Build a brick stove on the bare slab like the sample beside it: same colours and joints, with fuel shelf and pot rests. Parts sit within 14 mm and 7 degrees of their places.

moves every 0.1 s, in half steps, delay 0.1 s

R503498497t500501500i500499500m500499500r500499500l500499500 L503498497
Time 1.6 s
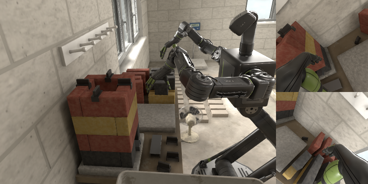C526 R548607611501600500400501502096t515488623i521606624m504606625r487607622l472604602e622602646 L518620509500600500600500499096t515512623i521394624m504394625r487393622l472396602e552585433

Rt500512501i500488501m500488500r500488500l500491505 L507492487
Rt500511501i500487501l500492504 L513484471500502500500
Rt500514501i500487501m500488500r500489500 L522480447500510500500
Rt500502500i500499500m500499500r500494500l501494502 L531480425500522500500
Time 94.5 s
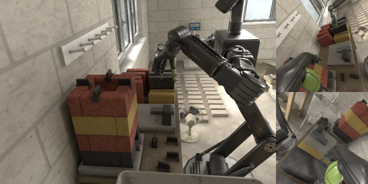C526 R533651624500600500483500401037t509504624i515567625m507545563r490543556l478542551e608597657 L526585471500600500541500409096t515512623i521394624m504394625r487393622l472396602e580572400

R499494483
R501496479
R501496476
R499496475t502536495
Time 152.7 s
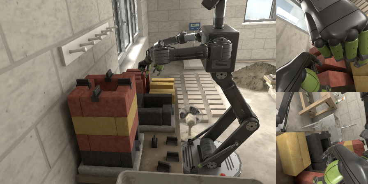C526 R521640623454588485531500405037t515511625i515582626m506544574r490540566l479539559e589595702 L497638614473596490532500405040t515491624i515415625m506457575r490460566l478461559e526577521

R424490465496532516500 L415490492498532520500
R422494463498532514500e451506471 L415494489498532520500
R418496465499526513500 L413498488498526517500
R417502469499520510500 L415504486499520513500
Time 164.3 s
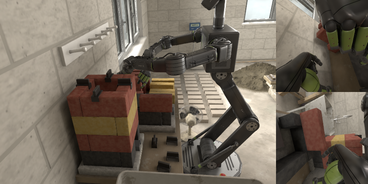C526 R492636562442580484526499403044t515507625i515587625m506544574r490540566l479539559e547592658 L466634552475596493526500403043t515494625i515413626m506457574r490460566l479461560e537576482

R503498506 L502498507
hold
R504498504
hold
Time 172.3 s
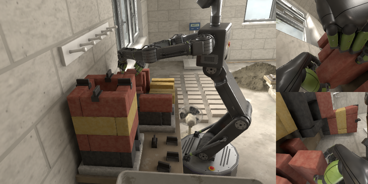C526 R485642632440580505491500400032t516515625i515578626m506545563r490542556l478541551e579597691 L458640633475597502491499400031t515485625i515422625m506456563r490458557l478459551e512582549

R561482420500504508500 L555478423498502487500
R564482417500504508500 L557478422498502487500e516488424
R564486417500504508500 L557480422498504487500e519492430
R564488417500504508500e493538469 L557482422498504485500e524494430
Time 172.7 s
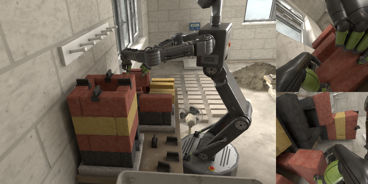C526 R498639613435576508489500401032t516515625i515578625m506545563r490542556l478541551e579594691 L471637614483599501489499401032t515485625i515422625m506455562r490458556l478459551e515580530

R564488417500504508500e492548462 L555484420498504485500e529494434
R565488416500506508500e490546455 L556486419497504486500e532496434
R564486417500506508500 L556484419498502487500e534498436
R561492420500504506500 L554486422498502487500e536498441
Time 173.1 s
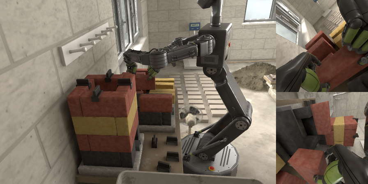C526 R510638594431571510486500401032t516515625i515579626m506545563r490542556l478541551e577603684 L483636597494600500486499401032t515485624i515421625m506455562r490458556l478459551e521578514

R555496429500502506500 L548492430498502490500e538496445
R546502445500502503500 L540498445e532498456
R534506463 L528504464e523502472
R521506481 L515504481e511504488
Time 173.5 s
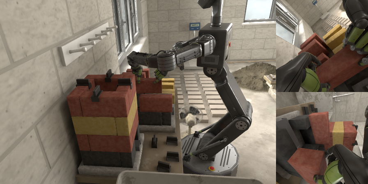C526 R519639580429569511485500401032t516515625i515579626m506545563r490542556l478541551e575609673 L493637583499600499485499401032t515485624i515421625m506455562r490458556l478459551e530578501

R510502495 L505498494e501502499
R507498501 L503492500e499500501
Le499500501
hold
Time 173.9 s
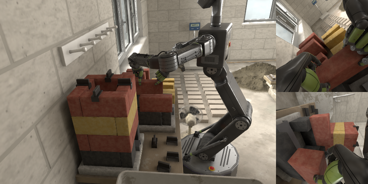C526 R520640579429570511485499401032t516515625i515579626m506545563r490542556l478541551e576611671 L494638581499600499485499401031t515485624i515421625m506455562r490458556l478459551e531578499

R508494500501502501500 L504492498
R508498500 L504496498
R508502500 L504500498
R507504501503500500500 L503500500503500500500t499470492r500499499
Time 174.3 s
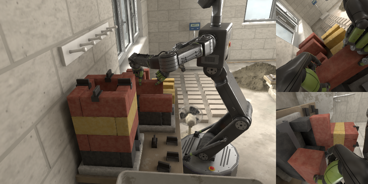C526 R521641578429569511485500401032t516515625i515579626m506545563r490542556l478541551e576611670 L494639581499600499485499401031t515485624i515421625m506455562r490458556l478459551e532578499

R507502501 L503498500
R508502500501502501500 L504498498
R508502500 L506500500
R508504500 L503502500
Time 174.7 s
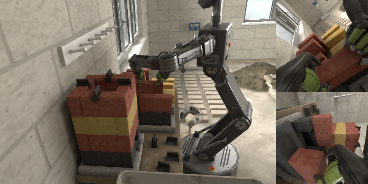C526 R521643578429569512485501401032t516515625i515579626m506545563r490542556l478541551e576612670 L494640581499600501485500401031t515485624i515421625m506455562r490457556l478459551e532579499

R507506501 L503502500
R507508501 L503502500
R506508503 L503504500
R504492501500500500500 L503490500
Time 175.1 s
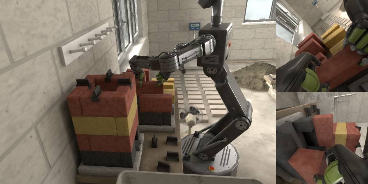C526 R521644578428569512484500401032t515515625i515579625m506545563r490542556l478541551e577613670 L494642581499600501485501401031t514485624i514421625m506455562r490457556l478459551e532579499

hold
L501492501
hold
R509494503
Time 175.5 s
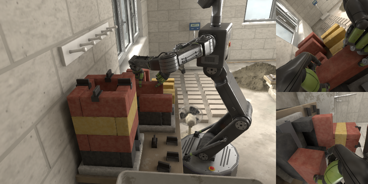C526 R521644578428569511485500401032t516515625i515579626m506545563r490542556l478541551e577613670 L494642581499600501485500401032t514485624i514421625m506455562r490457556l478459551e532579499

Rt500530492r500501500
R506498503t500523495i502476495 L503498500t500477496i503525495
R506498503503500500500t500508499i501492499 L501498501t500492499i501509499
R506498503t500499500i500501500r500499500 Lt500501500i500499500
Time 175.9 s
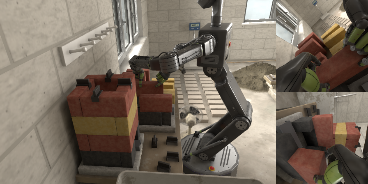C526 R521644578428569511485500401032t515515625i515579626m506545563r490543556l478541551e577613670 L494642581499600501485501401032t514485624i514421625m506455562r490457556l478459551e532579499

Rt500497500i500503500 Lt500503500i500497500
Rt500495500i500505500 Lt499504500i499495500
Rt500490500i500509500m500499505r500498503l500500503 Lt500509500i500490500m500501505r500502504l500500503
Rt500493500i500506500m500499506r500499506l500499503 Lt500507500i500494500m500502507r500501503l500501503
